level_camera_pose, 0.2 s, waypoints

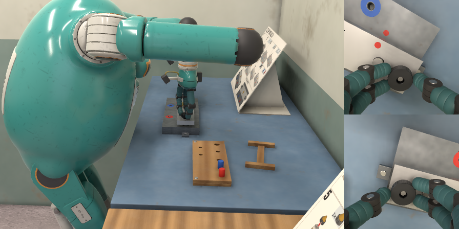R 52 463 1298, -1 100 1, -28 -2 96, 25, tips 0 -21 145, 12 21 147, -12 21 147. L 62 464 1569, 1 100 0, -39 0 92, 25, tips 0 22 145, 12 -21 147, -12 -21 147. Base. Camera 533, 1 34 94, 100 -2 0
R513616575499600501472498596025t500500500i500500500m500500500 L515616642501600500461500592025t500500500i500500500m500500500 B500500500

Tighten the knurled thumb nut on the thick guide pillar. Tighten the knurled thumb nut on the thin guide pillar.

R513616575499600502484498599021t500503499i500497499m500498499 L515616642501600500473500596021t500496499i500502499m500503499
